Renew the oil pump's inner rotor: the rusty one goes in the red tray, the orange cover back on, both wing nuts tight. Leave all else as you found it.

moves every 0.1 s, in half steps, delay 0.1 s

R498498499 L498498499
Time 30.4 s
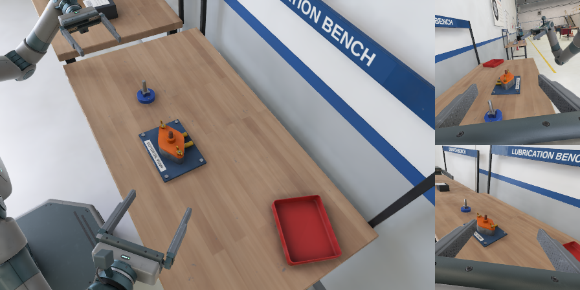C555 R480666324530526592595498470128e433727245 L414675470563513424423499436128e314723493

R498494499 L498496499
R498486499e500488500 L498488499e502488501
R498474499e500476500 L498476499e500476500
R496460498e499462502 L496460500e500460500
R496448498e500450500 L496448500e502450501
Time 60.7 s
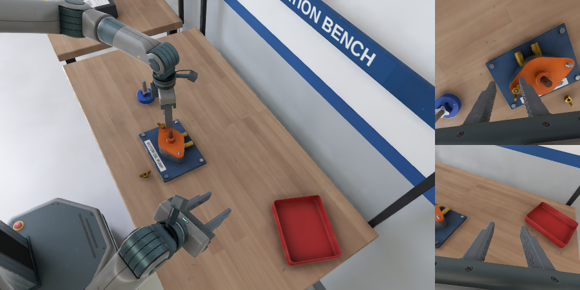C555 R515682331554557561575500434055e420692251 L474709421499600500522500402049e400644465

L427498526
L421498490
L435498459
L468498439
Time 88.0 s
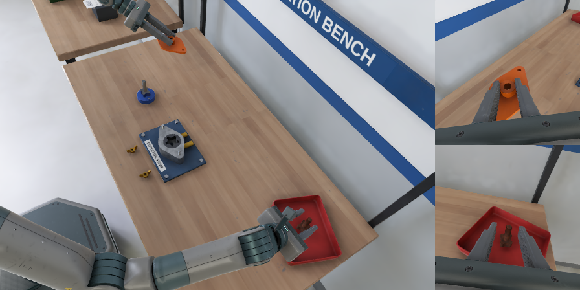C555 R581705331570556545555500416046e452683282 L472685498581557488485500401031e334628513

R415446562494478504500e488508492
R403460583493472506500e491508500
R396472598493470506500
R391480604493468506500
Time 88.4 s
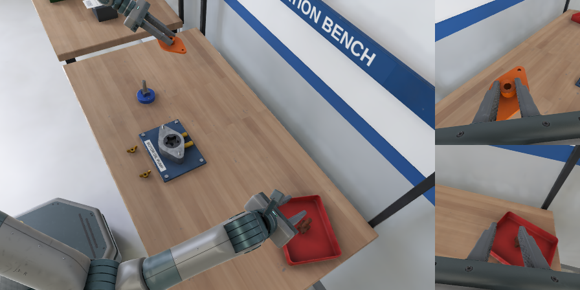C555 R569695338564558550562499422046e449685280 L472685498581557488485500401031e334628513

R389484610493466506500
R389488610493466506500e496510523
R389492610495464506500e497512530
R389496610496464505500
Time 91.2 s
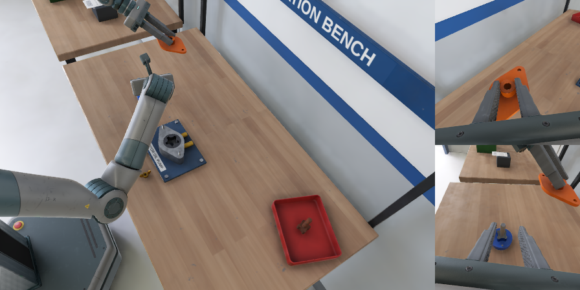C555 R451696456472559575594501535046e437694335 L472685498581557488485500401031e334628513

R488516508
hold
R496502498
hold
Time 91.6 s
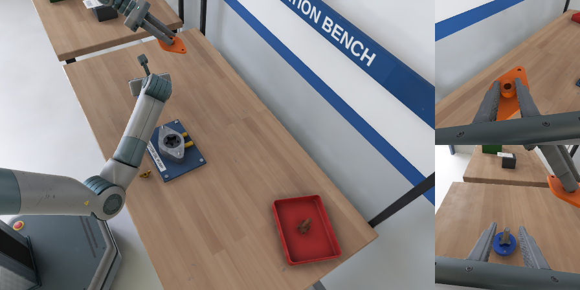C555 R448699459469559575592500538046e436694337 L472685498581557488485500401031e334628513

hold
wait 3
R501498494
hold
R502498495
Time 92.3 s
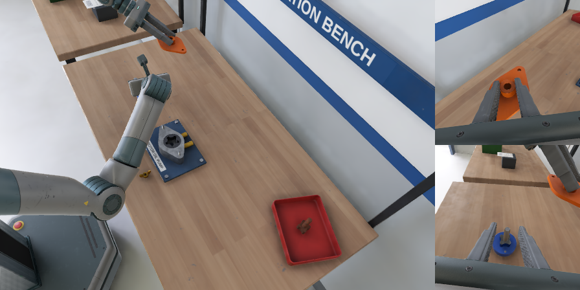C555 R448700459469558575593500538046e436694337 L472685498581557488485500401031e334628513

hold
hold
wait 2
R498502499
R496508505
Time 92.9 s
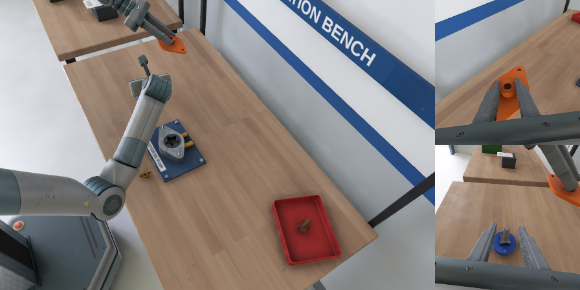C555 R448700458469558575593500538046e436694337 L472685498581557488485500401031e334628513

R492518514
R488528521
R487538523502500501500
R488542521e477508516
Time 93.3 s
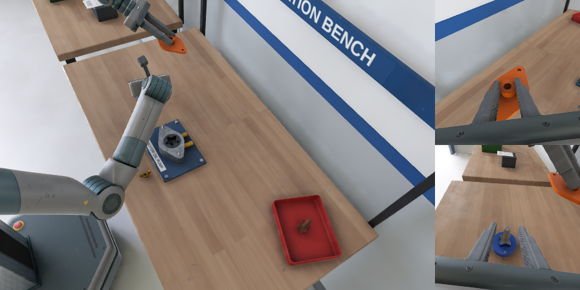C555 R448702460469559575592500538046e435695338 L472685498581557488485500401031e334628513

R492542514
R494536508
R497526503
R498514499
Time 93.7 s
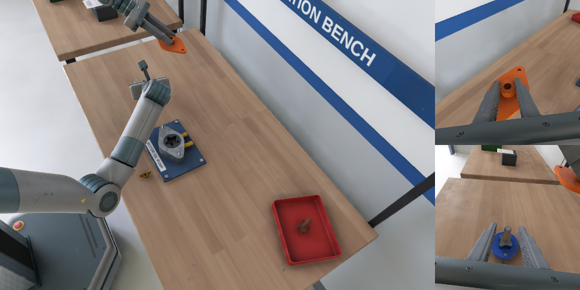C555 R446709463469558575592500538046e432696339 L472685498581557488485500401031e334628513

R499506497
hold
hold
R499498497501500498460
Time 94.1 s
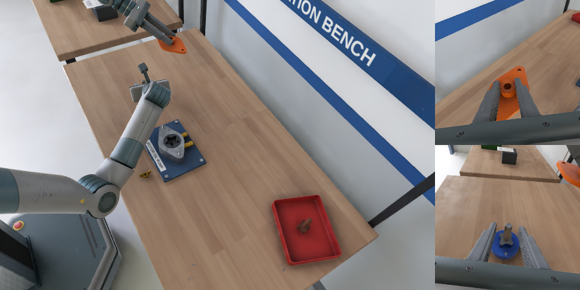C555 R446711464469558575592500538046e431697339 L472685498581557488485500401031e334628513

R499498497501500498460
R499498497500500500472
hold
hold
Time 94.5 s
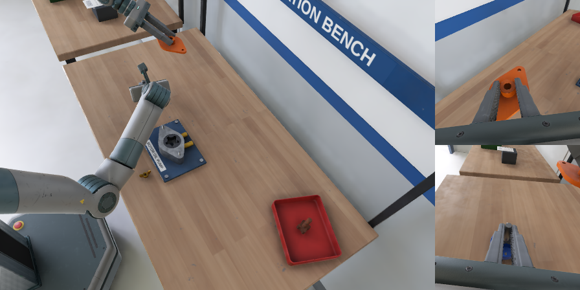C555 R446711464469558575592500538013e431697339 L472685498581557488485500401031e334628513

hold
R499494497
R499490497
R499478497
R501464494501502498500
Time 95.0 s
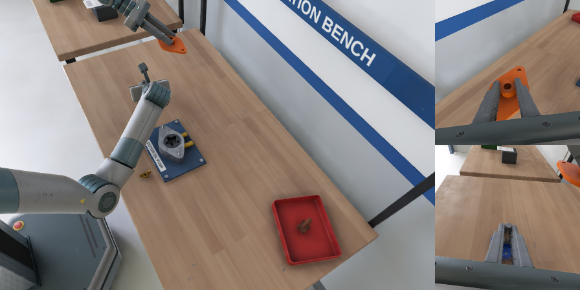C555 R446711464469558575592500538013e431697339 L472685498581557488485500401031e334628513

R507446484500508500500
R514432469498514499500e511498490
R527422446498522499500e510502474
R538420427498530499500e509508460
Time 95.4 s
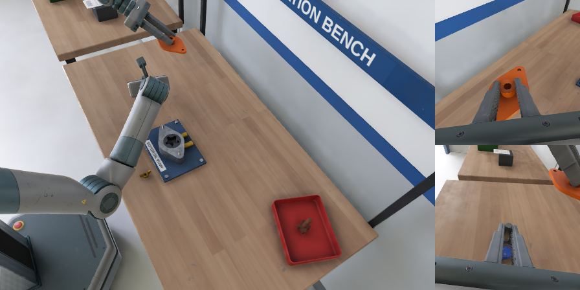C555 R448703461473559576594500534013e433696338 L472685498581557488485500401031e334628513

R550430404498538499500e506516439
R557446390497542501500e502520428
R565466376497546501500e492526415
R569480369500546500500e485528407
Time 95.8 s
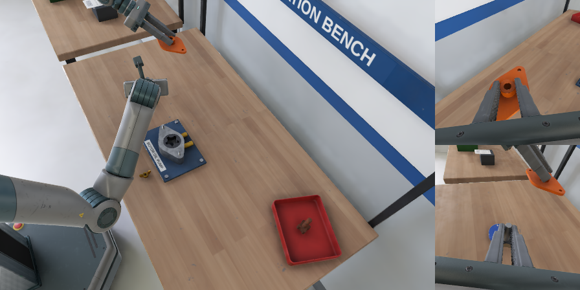C555 R455693447489560579599500514013e434698330 L472685498581557488485500401031e334628513

R571492363500546500500e477532401
R570498361503546499500e471530399
R570504361503546499500e464530400
R568510364503546499500e458528404
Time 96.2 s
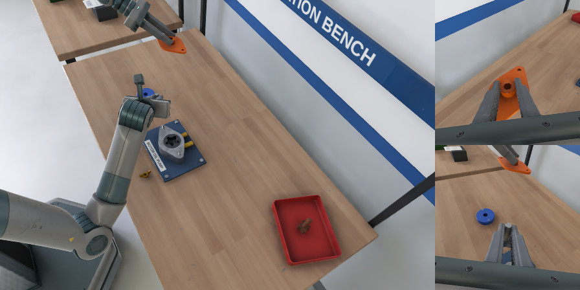C555 R466692426509560579599500488013e430703315 L472685498581557488485500401031e334628513

R562520379504542500500e451526414
R551530398504536500500e447524428
R538540427504526500500
R524542452503518499500
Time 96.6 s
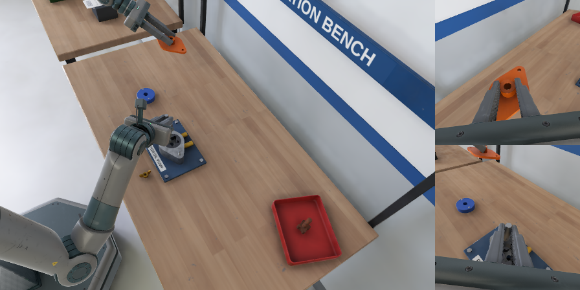C555 R476695407527558577594500467013e423707300 L472685498581557488485500401031e334628513

R512540473
R504532486
R501522494
R499512497
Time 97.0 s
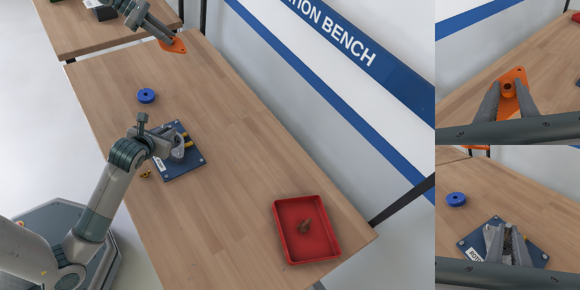C555 R478702403531558575592500461013e416710294 L472685498581557488485500401031e334628513

hold
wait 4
R499498497
R499502497
R499506497
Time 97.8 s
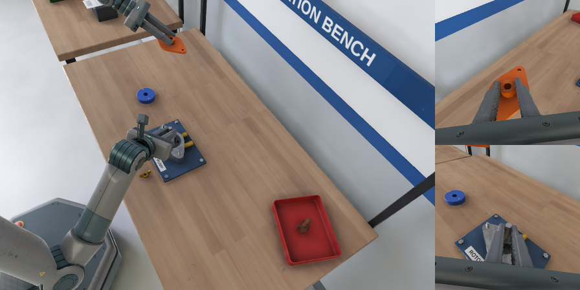C555 R478703403531558575592500461013e415710294 L472685498581557488485500401031e334628513

R499510497
R499512497
R497512497
R497512497
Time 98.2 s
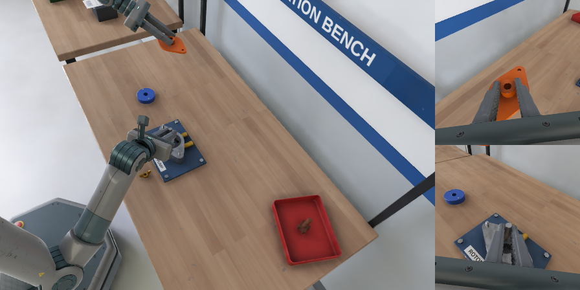C555 R478705403531558575592500461013e414711293 L472685498581557488485500401031e334628513

R499512497
R499512497
R499512497
R499512497
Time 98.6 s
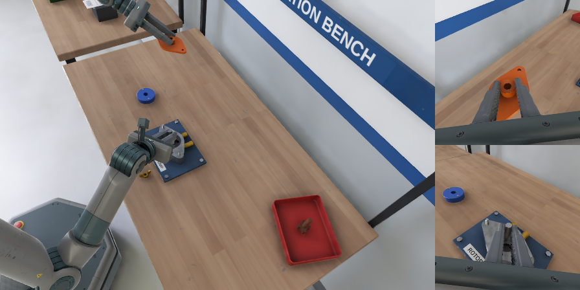C555 R478707403531558575592500461013e413711293 L472685498581557488485500401031e334628513

R499512497
R499510497
R497506497
R497506497
